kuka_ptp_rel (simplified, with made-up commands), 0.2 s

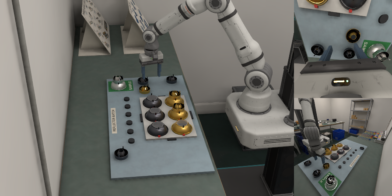R joints 28 28 103 0 50 -128, 524 -240 90, -1 1 -100, 98 18 -1, 70. Torso joints 420. Base. Camera 772 1612 1166, -10 -83 -54, -99 12 0

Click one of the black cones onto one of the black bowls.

PTP_REL {A1 1.95, A2 4.35, A3 -5.76, A4 0.09, A5 1.13, A6 -4.50}
